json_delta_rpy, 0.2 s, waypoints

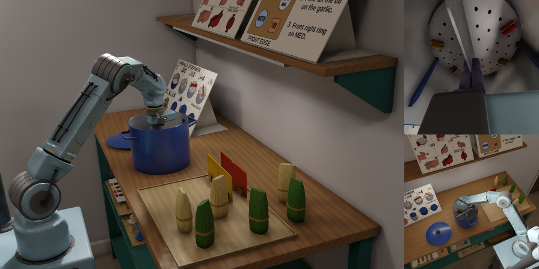R 509 354 107, 0 1 -100, 99 17 0, 2. Camera 129 -1221 706, 31 88 -35, 93 -35 -5

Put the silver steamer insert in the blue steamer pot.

{"arm": {"rotation": {"roll": -0.1, "pitch": 0.1, "yaw": 0.0}, "grip": 0.22}}
